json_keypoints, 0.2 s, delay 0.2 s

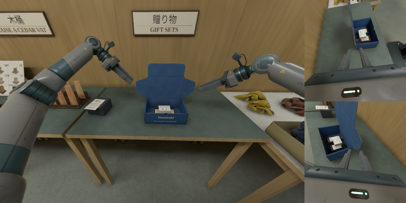R 714 -232 1027, 41 66 -63, 87 -49 5, 34. L 732 203 1052, 4 -68 -73, -100 -7 0, 35. Base. Head 6 33. Camera 144 8 1292, 83 8 -55, 10 -100 0
{"right": {"points": [664.9, -311.0, 1102.9, 690.8, -218.5, 1026.2, 737.6, -245.1, 1028.7]}, "left": {"points": [726.6, 284.5, 1140.0, 704.5, 201.3, 1052.1, 758.9, 204.8, 1052.0]}, "base": [0.0, 0.0, 0.000], "head": [0.097, 0.579]}

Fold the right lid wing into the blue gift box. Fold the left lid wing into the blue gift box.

{"right": {"points": [722.8, -321.0, 1126.8, 714.5, -232.0, 1042.3, 767.5, -241.6, 1044.2]}, "left": {"points": [726.6, 284.7, 1139.8, 704.5, 201.4, 1052.0, 758.9, 204.9, 1051.9]}, "base": [0.1, 0.2, 0.000], "head": [0.095, 0.579]}
